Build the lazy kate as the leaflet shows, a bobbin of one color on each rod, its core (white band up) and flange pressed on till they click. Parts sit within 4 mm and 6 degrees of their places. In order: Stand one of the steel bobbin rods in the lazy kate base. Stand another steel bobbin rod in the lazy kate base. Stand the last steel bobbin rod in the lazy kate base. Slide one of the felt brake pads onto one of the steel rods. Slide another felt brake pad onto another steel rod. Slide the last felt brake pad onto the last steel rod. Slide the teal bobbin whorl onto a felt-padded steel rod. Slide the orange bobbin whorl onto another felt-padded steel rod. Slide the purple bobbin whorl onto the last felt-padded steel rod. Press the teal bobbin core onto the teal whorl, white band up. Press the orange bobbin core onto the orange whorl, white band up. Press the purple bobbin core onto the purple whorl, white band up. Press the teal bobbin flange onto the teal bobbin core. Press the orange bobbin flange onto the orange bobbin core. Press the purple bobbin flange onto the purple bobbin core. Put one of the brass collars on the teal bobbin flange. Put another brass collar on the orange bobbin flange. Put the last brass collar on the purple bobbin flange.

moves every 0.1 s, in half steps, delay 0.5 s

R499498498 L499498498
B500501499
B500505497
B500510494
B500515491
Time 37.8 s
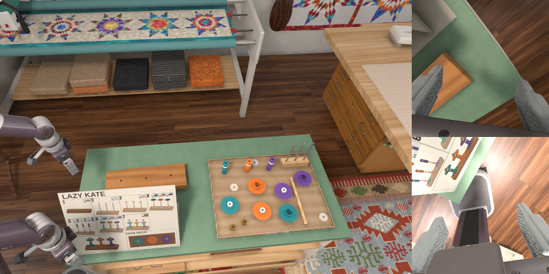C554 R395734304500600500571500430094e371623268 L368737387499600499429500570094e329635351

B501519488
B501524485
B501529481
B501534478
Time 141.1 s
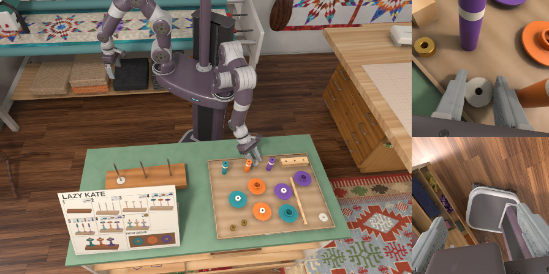C554 R383751545500600500515500599094e431644547 L572790421548570448426500432036e543680453

L498434500
L495404497500502500500
L489390495500504500500
L482386491500506500500
Re500502500 L473388485500506500500e470412575
L458394477502510500500
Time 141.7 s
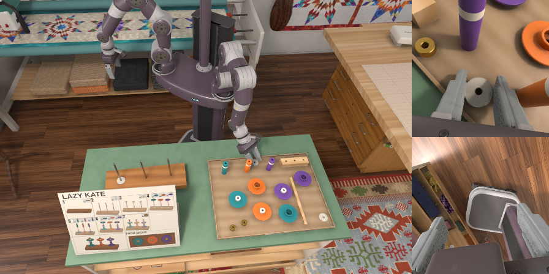C554 R383751545500600500515500599094e431644547 L572785421548571448426500433036e542673457

L444402469502514500500
L427418461500520502500
L413436453500522502500
L402458448500526502500
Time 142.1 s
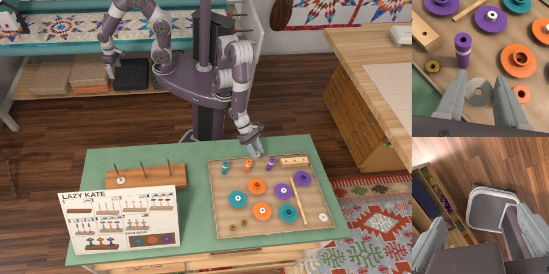C554 R383751545500600500515500599094e431645547 L569763419546570446424500435036e537654473

L395476444500528502500
L390488445498530501500
L385492450498530501500
L383494458500528502500
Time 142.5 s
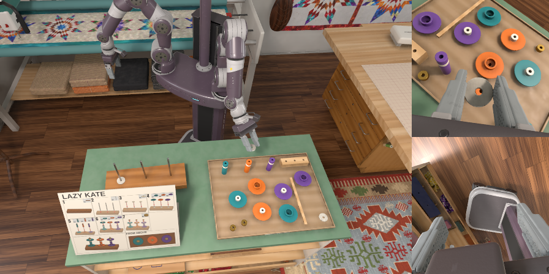C554 R383751545500600500515500599094e431645547 L556744413540571442418500443036e531643483

L381494463500528502500
L380494469500530502500
L380494476500530502500
L378496483500528502500
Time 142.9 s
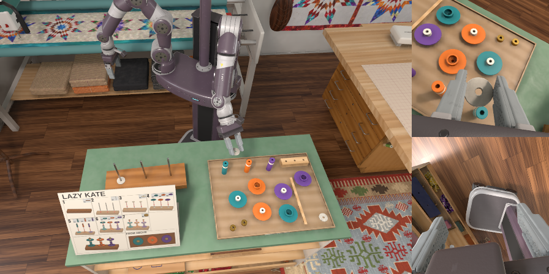C554 R383751545500600500515500599094e431645547 L535740402529571435408500460036e526643479

L377496489500526502500
L378494494500526502500
L377494497500528502500
L378496502500526502500
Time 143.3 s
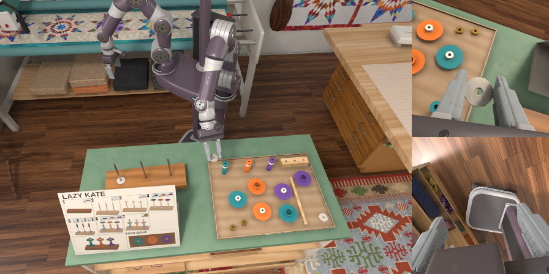C554 R383751545500600500515500599094e431645547 L510739394516571431402501478036e518645474

L379496506500526502500
L379496506500526502500
L379498506500526502500
L385500508500524502500
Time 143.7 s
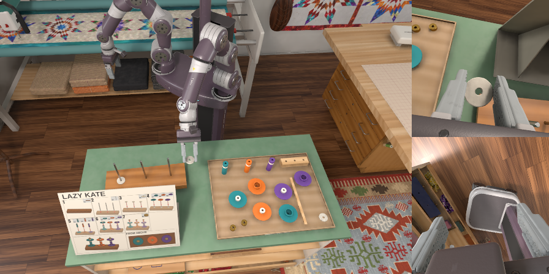C554 R383751545500600500515500599094e431645547 L481738392501571429400501499036e509647471

L395504506498522501500
L422508505498518501500
L450512504500512502500
L476508504
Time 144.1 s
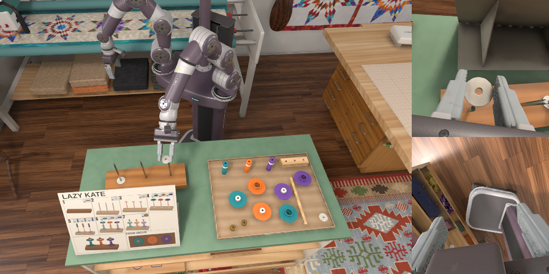C554 R383752545500600500515500599094e431645547 L459738393491571430401501514036e499651469

hold
hold
hold
hold
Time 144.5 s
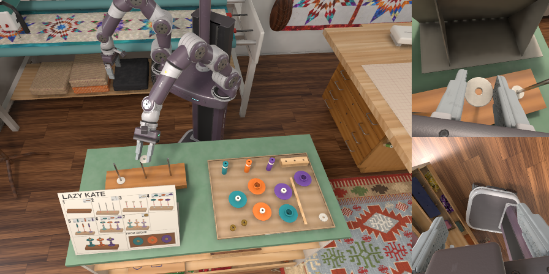C554 R383752545500600500515500599094e431645547 L440740393481571432404501527036e491656468

hold
hold
L504496501
hold
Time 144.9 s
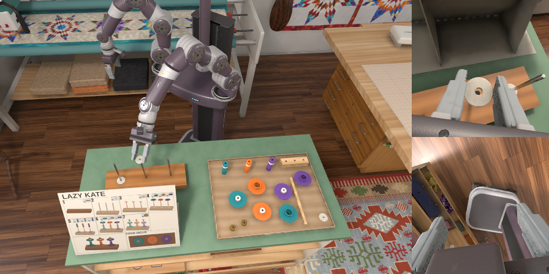C554 R383752545500600500515500599094e431645547 L437741394480571432404500529036e491656467

L504498501
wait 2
L503504503
L503510503
L503510503
L502508500
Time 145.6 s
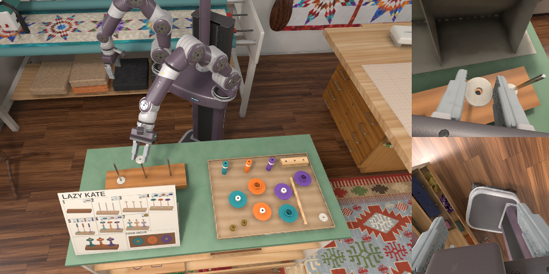C554 R383752545500600500515500599094e431645547 L438741394480571432404500529036e491656467

L502508500
L504508501
L504504501
hold
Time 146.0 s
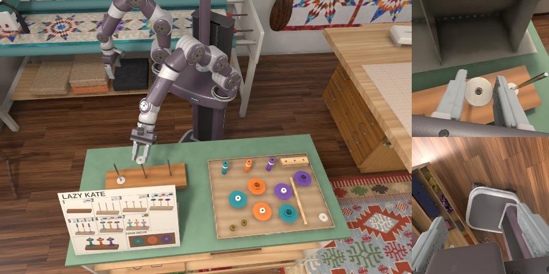C554 R383752545500600500515500599094e431645547 L438743394480571432404500529036e490657467

hold
L502524500
L502552500
L502572500
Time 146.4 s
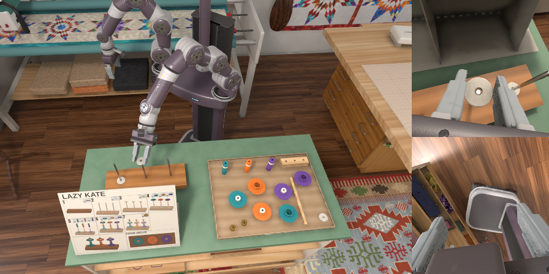C554 R383752545500600500515500599094e431645547 L438745394480570432404500529036e490658467

L502576500
L504582501
L504580501
L504576501
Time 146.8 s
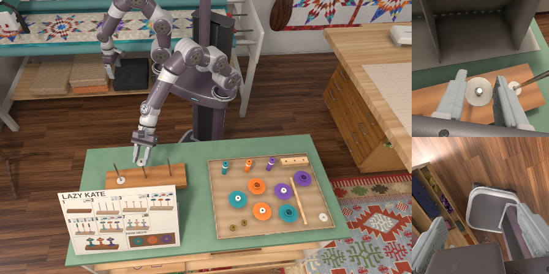C554 R383752545500600500515500599094e431645547 L438750394480571432404500528036e488661465

L504566501
L504548501
L502534500
L504524501
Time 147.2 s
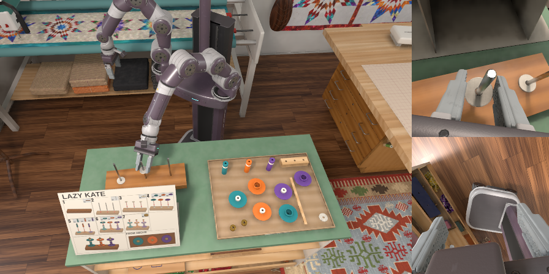C554 R383752545500600500515500599094e431645547 L438767394480570432404500528036e482672461

L504518501
L504510501
hold
hold
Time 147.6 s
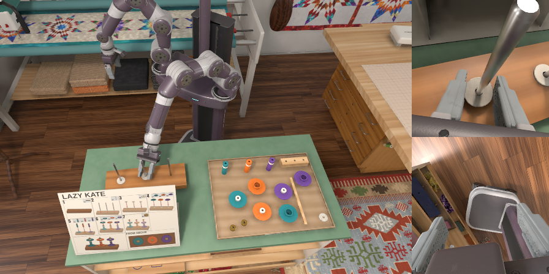C554 R383752545500600500515500599094e431645547 L438779394480570432404500529036e480680458

hold
L502498500500500500500
hold
hold
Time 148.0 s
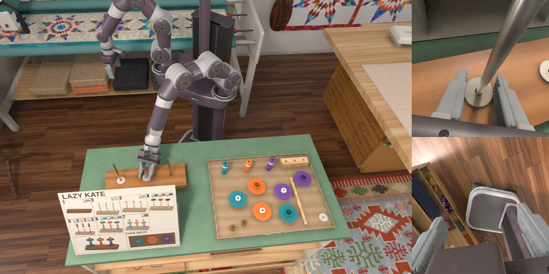C554 R383752545500600500515500599094e431645547 L438781394479570431404500529036e479682458

hold
L502498500500500500516
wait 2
L504480499502500500500
L504454499
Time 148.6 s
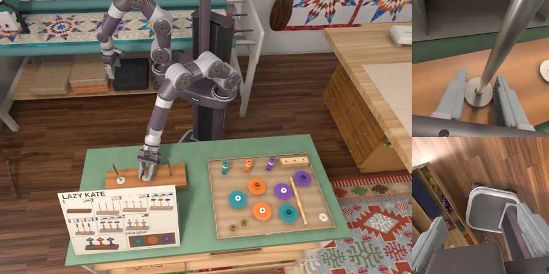C554 R383752545500600500515500599094e431645547 L438781394480570431404500529036e479682458

L504424501
L503404503
L502394500
L502392500
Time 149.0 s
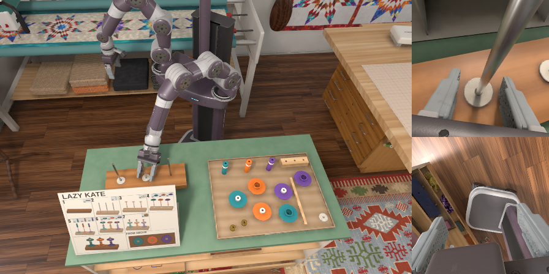C554 R383752545500600500515500599094e431645547 L438780393480570432404500529052e479681458

L502396499
L502402499
L502418500
L502438500
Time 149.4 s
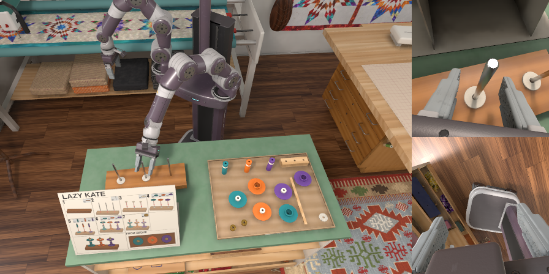C554 R383752545500600500515500599094e431645547 L438761394479570432404500529052e485668462

L502464500500500502500
hold
hold
hold
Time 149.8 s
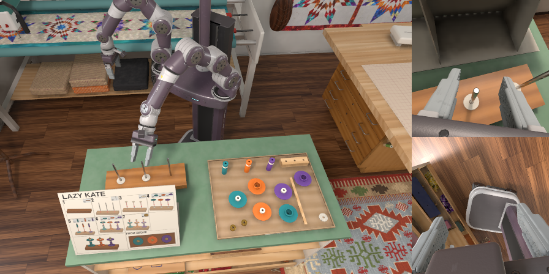C554 R383752545500600500515500599094e431645547 L438742394480571432404500529052e491657467

L533504492498494500500
L566510484498490500500
L592514478498486500500
L605518475498484500500
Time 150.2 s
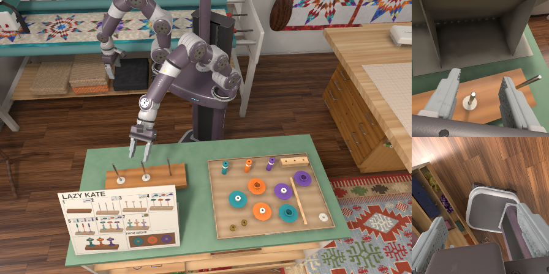C554 R383752545500600500515500599094e431645547 L438737393479570432404499529052e493655468

L612520473499482498500
L612522473499482498500
L612522475496482499500
L614522475496480499500
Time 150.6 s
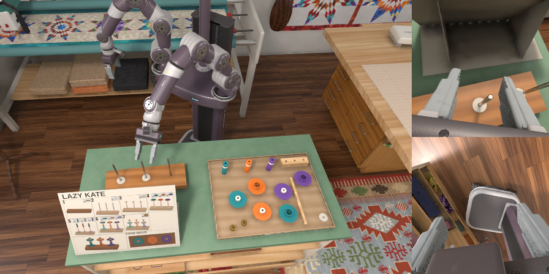C554 R383752545500600500515500599094e431645547 L449739390484570430403500523052e497654467

L614520475499480498500
L614520475499482498497
L614522475496482499497
L613520477496480499500
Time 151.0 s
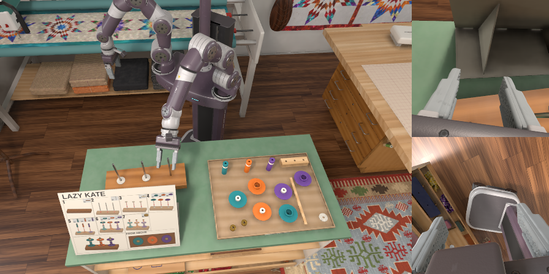C554 R383752545500600500515500599094e431645547 L472744385493568427401501511052e504653465

L613520477497480497500e533512475
L613520477497480497500e534512472
L613522477497482497500
L613520477496482499500
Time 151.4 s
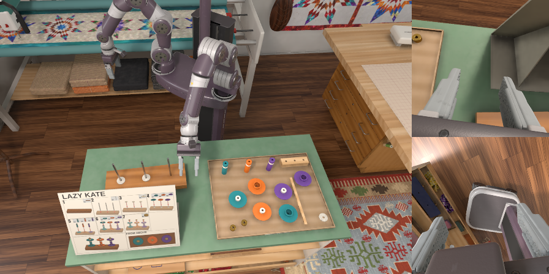C554 R383751545500600500515500599094e431645547 L495749379502567426400501498049e512655461

L613518477496480499500
L613520479497480497500
L613520479497482497500
L613520479496482499500
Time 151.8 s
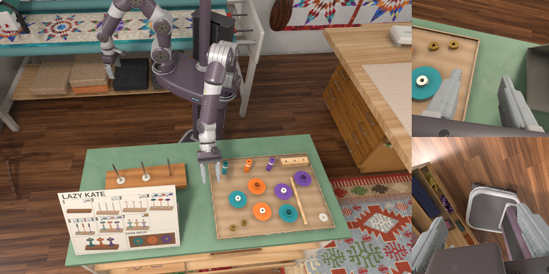C554 R383752545500600500515500599094e431645547 L519753374513566426401502485049e520658456

L614520482496480499500
L614518482497480497500
L612518481497480497500
L612520481497482497500
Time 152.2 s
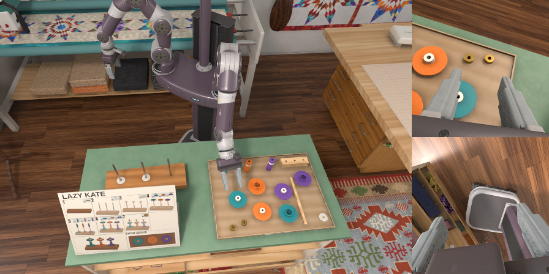C554 R383751545500600500515500599094e431645547 L542758370523564427404502472049e530663451

L612520481496482499500
L614518482496480499500
L612518483497480497500
L611518485497482497500
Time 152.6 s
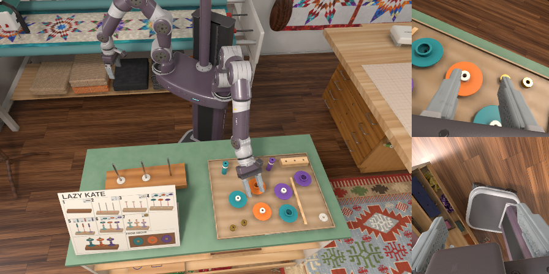C554 R383751545500600500515500599094e431645547 L566762366533563429409502459049e540670446

L611520485496482499500
L613518486496480499500
L611518485497480497500
L609518485497482497500
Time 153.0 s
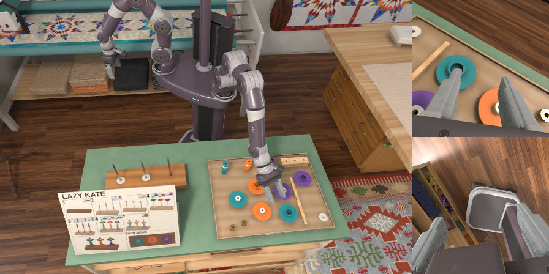C554 R383751545500600500515500599094e431645547 L589767362542561433415502447049e551678442

L605518486497482497500
L598514488496484499497
L577510491496488499500
L553506493497492497500
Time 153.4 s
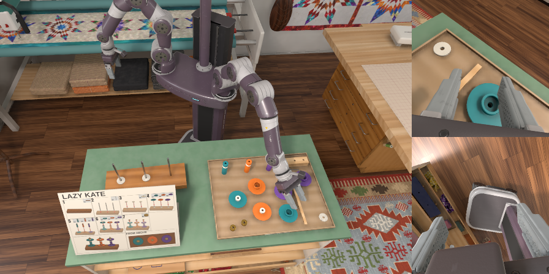C554 R383751545500600500515500599094e431644547 L613772358551560438423501436049e561688438

L528500497497494497500
hold
hold
hold
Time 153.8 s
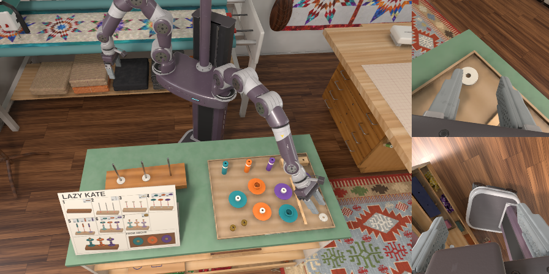C554 R383751545500600500515500599094e431645547 L633776356558559444430500428046e571699435

hold
hold
hold
hold
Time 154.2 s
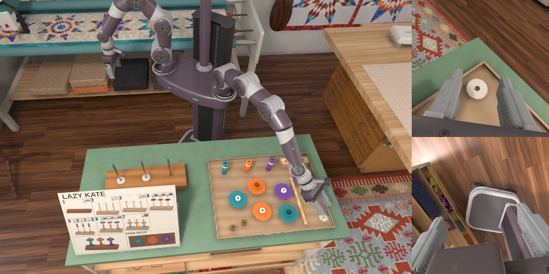C554 R383751545500600500515500599094e431645547 L637776355560557444432500426046e572701434

L498496501
L495496503
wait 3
L508512494
L516528486
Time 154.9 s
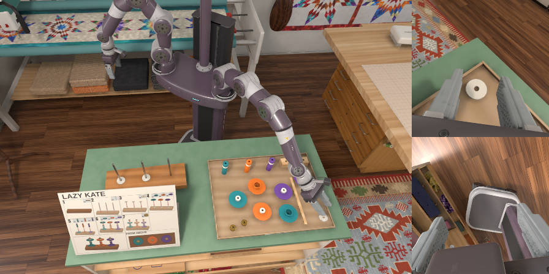C554 R383751545500600500515500599094e431644547 L637776355560557444432500426046e572701434

L519536484
L516534487
L508528492
L505522495
L503520497
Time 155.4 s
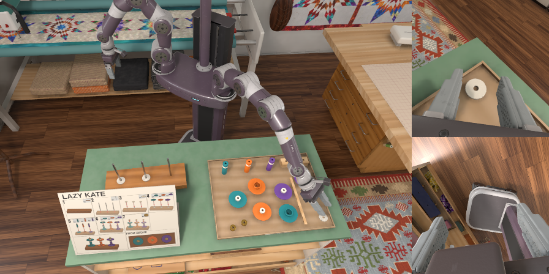C554 R383751545500600500515500599094e431645547 L638778355560557445432500426046e573705433

L502520499
L500512500
hold
hold
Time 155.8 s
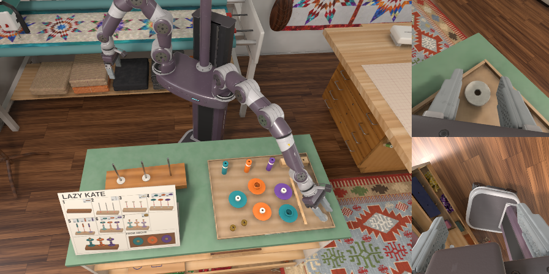C554 R383751545500600500515500599094e431645547 L641786352560558445432500426046e574714432

L500498502500500500460
L500498502500500500460
L500498502500500500460
hold
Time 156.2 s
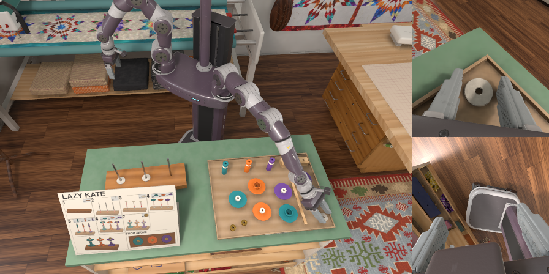C554 R383751545500600500515500599094e431644547 L641789351560558445432500426046e574718432

hold
hold
L493466502500502500500
L485434502
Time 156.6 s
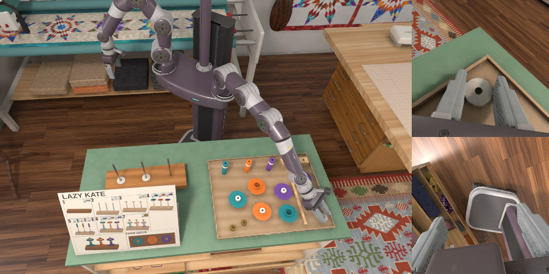C554 R383751545500600500515500599094e431644547 L641789351560558445432500426036e574718432

L460414502500506500500
L434414506500510500500
L412422506502514500500
L397436507502516500500
Re500502500 L389450507502516500500e449420514
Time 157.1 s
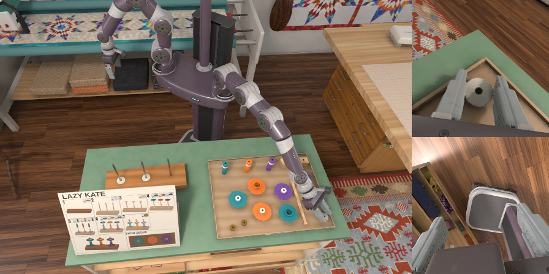C554 R383751545500600500515500599094e431644547 L640783351560557444432500427036e574712432

L387460506501518502500
L384466503501520502500
L382470503500520500500
L381474505500518500500
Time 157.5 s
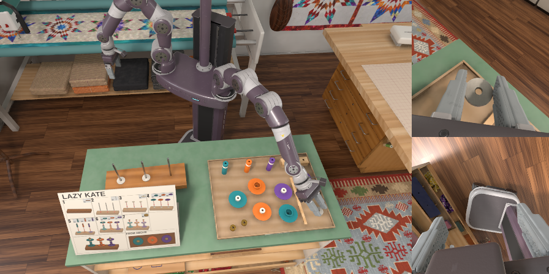C554 R383751545500600500515500599094e431645547 L623768351555557438425500434036e565692435

L381476507502520500500
L379476506501520502500
L380476509500520502500
L381478515500522500500
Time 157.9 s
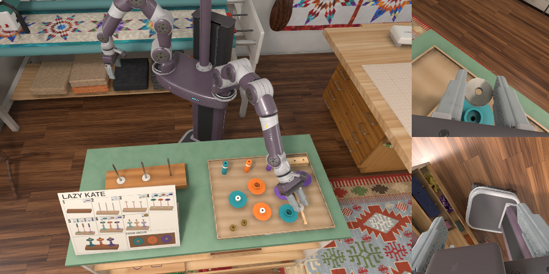C554 R383751545500600500515500599094e431645547 L596760352545557431416500446036e554679438

L380478517500522500500
L379476521500522502500
L382476526501522502500
L383476530502522500500
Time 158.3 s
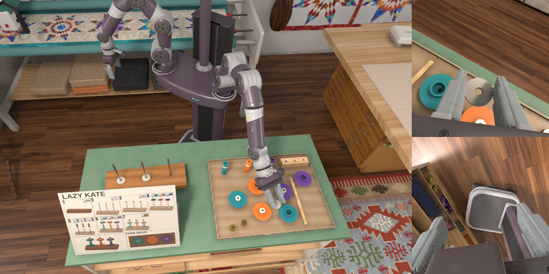C554 R383751545500600500515500599094e431645547 L574756353536557426410500456036e543672442

L384476532500522500500
L385474537500522500500
L386474541500524502500
Re500502500 L389476546500524502500e466470537
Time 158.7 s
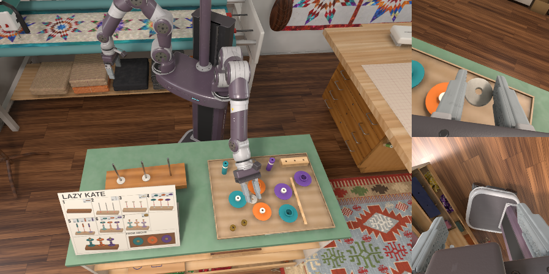C554 R383751545500600500515500599094e431645547 L549751357524557422404500470036e533665448

L392476551502522500500
L393474555502522500500
L394476560500524500500
L395476562500524502500
